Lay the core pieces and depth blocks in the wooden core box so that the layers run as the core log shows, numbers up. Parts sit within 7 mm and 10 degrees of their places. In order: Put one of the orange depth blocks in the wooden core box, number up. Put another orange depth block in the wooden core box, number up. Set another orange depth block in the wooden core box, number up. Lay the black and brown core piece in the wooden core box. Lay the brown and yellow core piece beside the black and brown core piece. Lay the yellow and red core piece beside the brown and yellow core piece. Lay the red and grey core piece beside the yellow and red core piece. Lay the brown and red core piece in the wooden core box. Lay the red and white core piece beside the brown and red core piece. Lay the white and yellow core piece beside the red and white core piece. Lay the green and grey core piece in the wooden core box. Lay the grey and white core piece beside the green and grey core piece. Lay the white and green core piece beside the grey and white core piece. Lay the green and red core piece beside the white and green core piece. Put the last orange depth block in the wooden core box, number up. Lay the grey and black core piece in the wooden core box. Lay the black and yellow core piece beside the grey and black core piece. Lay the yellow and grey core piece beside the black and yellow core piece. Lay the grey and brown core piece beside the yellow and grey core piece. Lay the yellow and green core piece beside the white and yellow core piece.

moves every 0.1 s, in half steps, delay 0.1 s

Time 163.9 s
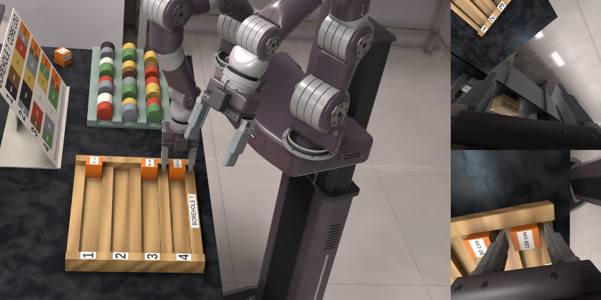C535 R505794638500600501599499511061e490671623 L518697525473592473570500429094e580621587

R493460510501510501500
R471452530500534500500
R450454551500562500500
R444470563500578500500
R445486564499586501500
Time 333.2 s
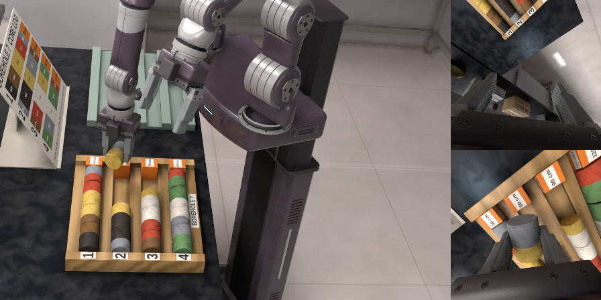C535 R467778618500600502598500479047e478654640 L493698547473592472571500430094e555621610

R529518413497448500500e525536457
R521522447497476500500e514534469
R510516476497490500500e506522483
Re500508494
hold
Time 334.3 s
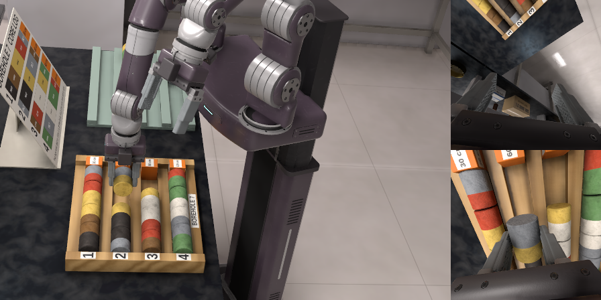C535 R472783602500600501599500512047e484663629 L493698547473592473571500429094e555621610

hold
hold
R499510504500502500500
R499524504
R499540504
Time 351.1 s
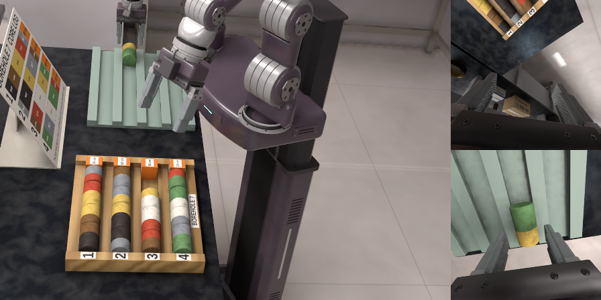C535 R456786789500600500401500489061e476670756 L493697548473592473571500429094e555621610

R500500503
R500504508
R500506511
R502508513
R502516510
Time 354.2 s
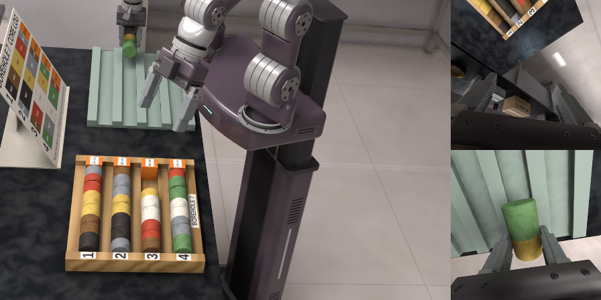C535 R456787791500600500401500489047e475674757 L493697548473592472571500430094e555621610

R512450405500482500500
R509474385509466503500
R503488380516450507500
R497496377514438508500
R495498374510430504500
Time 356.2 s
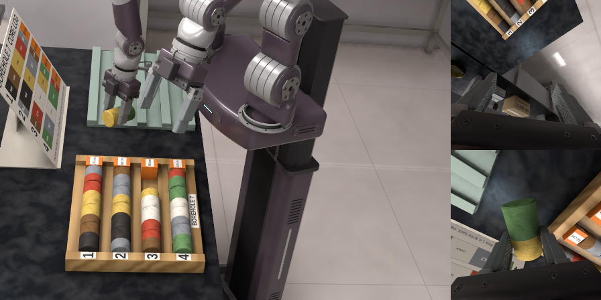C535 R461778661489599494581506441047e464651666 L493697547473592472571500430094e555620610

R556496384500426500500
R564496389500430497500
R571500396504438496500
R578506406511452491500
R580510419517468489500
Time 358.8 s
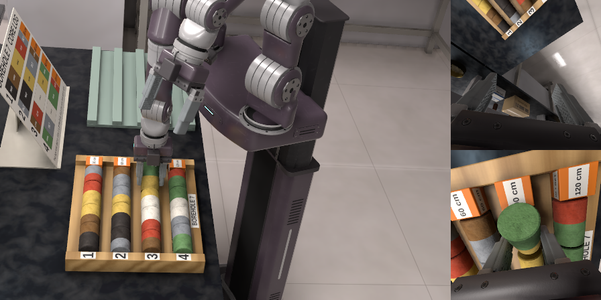C535 R489795620500600500599500511047e492668631 L494697547473592473571500430094e555621610

Re497524494
R499526510
hold
hold
R499494510
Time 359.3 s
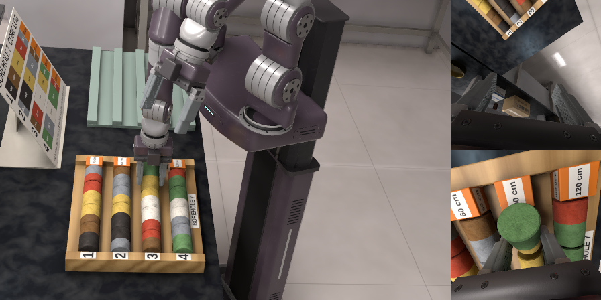C535 R489795620500600500599500511047e492669631 L494698547473592473571500429094e555621610

R499462510
R500440508
R503444503
R504462501
R503476500
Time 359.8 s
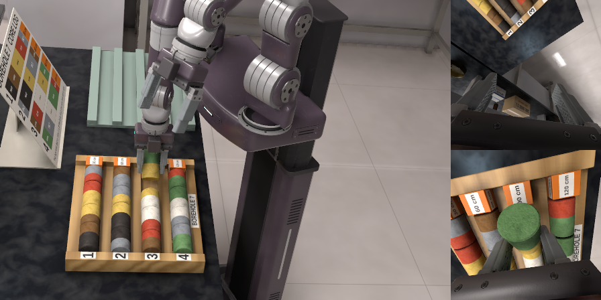C535 R488785621500600500599500511047e493660636 L493697548473592473571500429094e555621610

hold
R499496501
hold
hold
hold
hold
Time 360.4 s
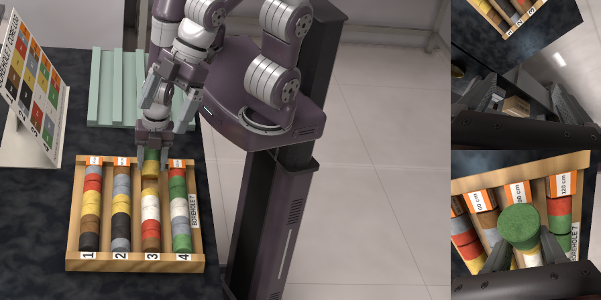C535 R488783621500600500599500511047e494658637 L493697547473592473571500429094e555621610

R500498500493500504500
R500498500483500506500e509500523 Le501500499
R501496499473502504500
R501496499468502505500e503504534 Le501500499
R499498499465500502500
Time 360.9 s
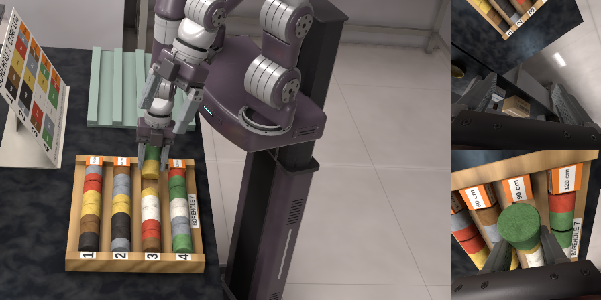C535 R488783620496599485599505510047e495658641 L493698547473592473571500429094e555621610

R499498496463498498500
R500500494462498493500
R503500494463498492500
R501498496465498490500
R501498496465496490500
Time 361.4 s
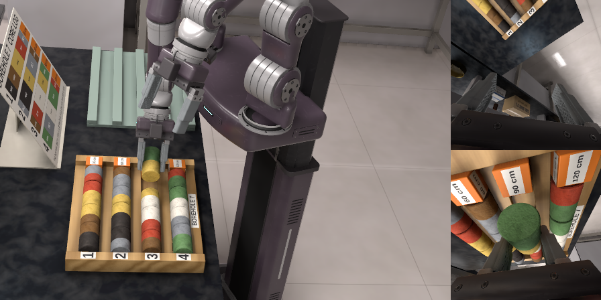C535 R489784618501588452600504509047e489663646 L493697547473592473571500429094e555621610

R501500499473496493500
R500500500482498496500
hold
hold
hold
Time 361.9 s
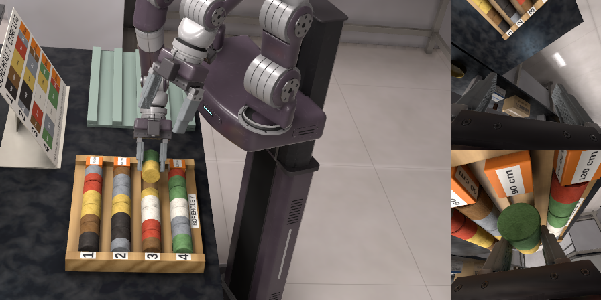C535 R489784617506577437599500511047e481670648 L493697547473592473571500429094e555621610

R503502500499500499500
R503508500
R501514501499500499500
R501522501
R501530501
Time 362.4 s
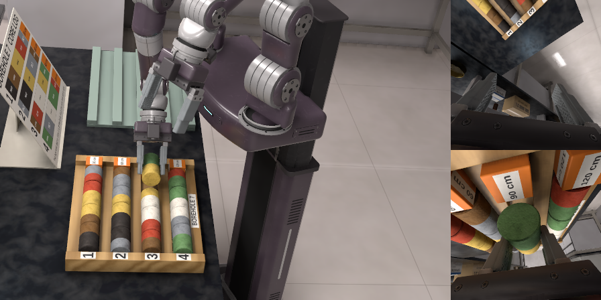C535 R489787616507576436599499511047e480673647 L493697547473592473571500429094e555621610

R501536504
R500534503
R500528503
R501518504
R501508504
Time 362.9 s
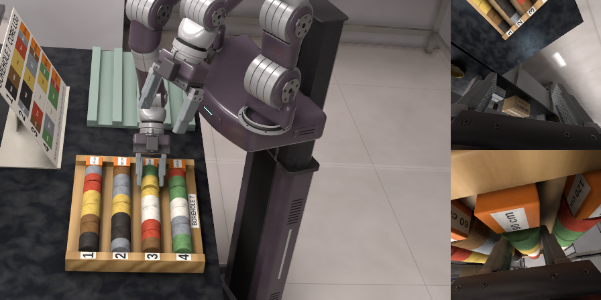C535 R489796616507576436599499511047e478683645 L493698547473592473571500429094e555621610

R501502501
hold
hold
hold
R500498503500500500513
hold
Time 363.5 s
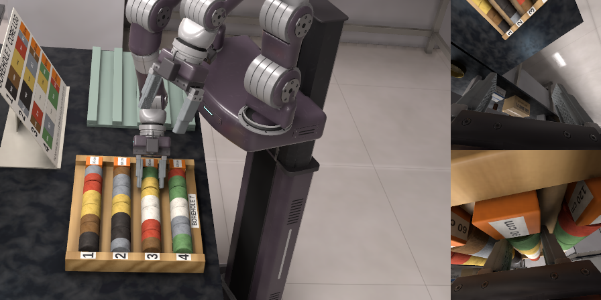C535 R489797616507576436599499511047e478684644 L493698547473592473571500429094e555621610

hold
hold
hold
Re487506482 Le499500501
Re477508469 Le499500501
Re479510470 Le499500501
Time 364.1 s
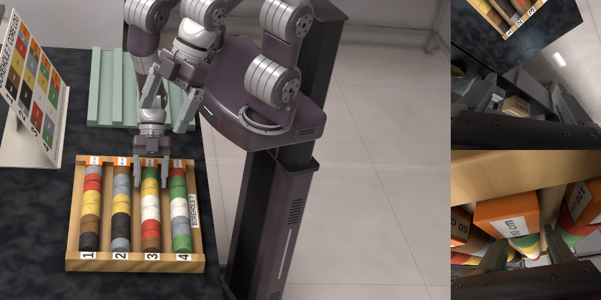C535 R489797616507577436599499511060e477685643 L494697548473592473571500430094e555621610

Re480512472 Le501500499
Re481512473 Le501500499
R501496501e486506480 Le501500499
R501482501
R501464501501500501500
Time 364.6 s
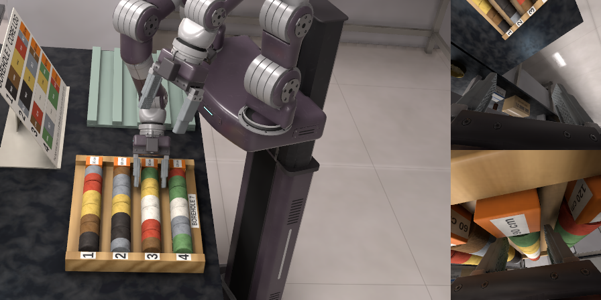C535 R489796616507577436599499511060e472687635 L493698547473592473571500429094e555621610

R501440501506500503500
R501422499513502504500
R501412496524504507500
R501408496533504510500
R503408497538504512500
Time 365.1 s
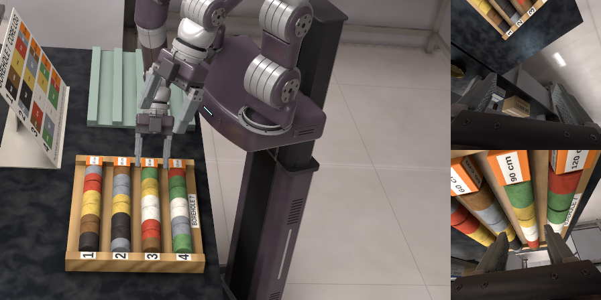C535 R489777616502585447600503509060e481663638 L493698547473592473571500430094e555621610

R504418499537504511500
R504442499528502505500
R501466499518500501500
R499478499516500501500
R499476499516500501500e508478500 Le501500499
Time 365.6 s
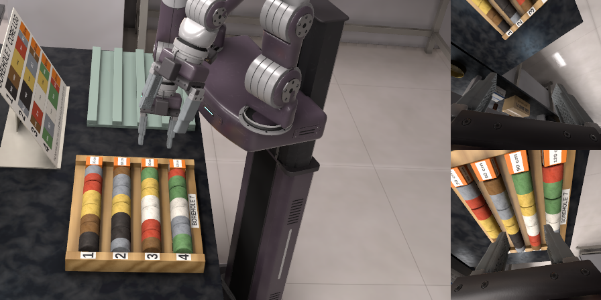C535 R489761615495595471599507509060e497639650 L494697547473592473571500429094e555621610

R500476500516500501500e507478493
R496480501520500503500e506488500 Le500500500
R500476500524500496500e503494506
R507478501527498490500e501500504
R506482500524498490500e497504494
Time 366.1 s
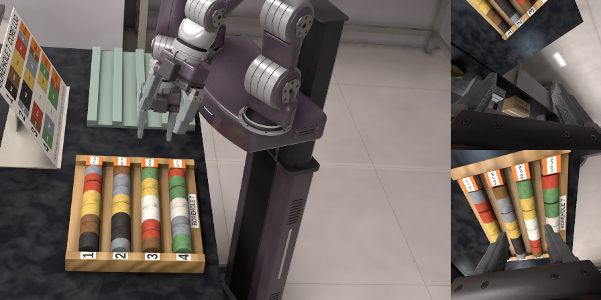C535 R489755615496599489599505510060e499635651 L494698547473592473571500429094e555621610

R501490501518500493500e496506490
Re496504493
R500498503503500500500
R500500503
hold
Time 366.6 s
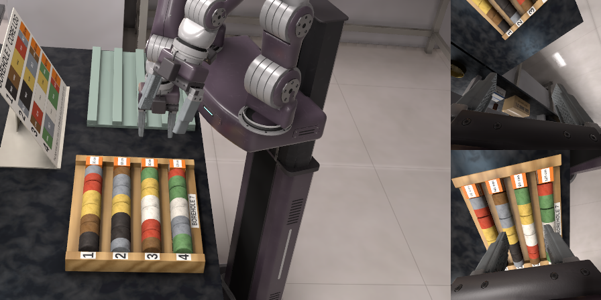C535 R489753614500600501599500511060e499635649 L493698547473592473571500429094e555621610

hold
hold
hold
hold
hold
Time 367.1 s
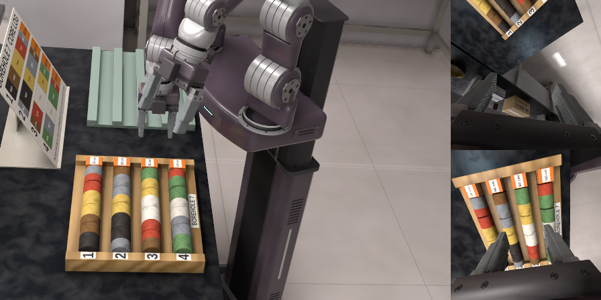C535 R489753614500600501599500511060e499636649 L493698547473592473571500429094e555621610

hold
hold
hold
hold
hold
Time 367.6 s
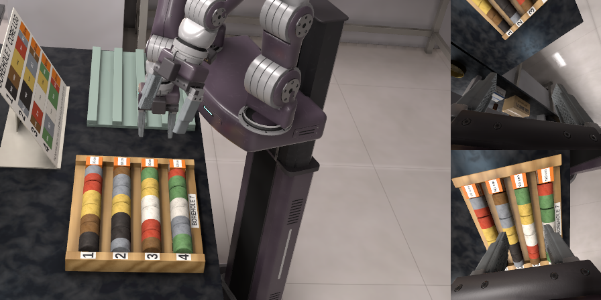C535 R489753614500600501599500511060e499636649 L494698547473592473571500429094e555621610

done
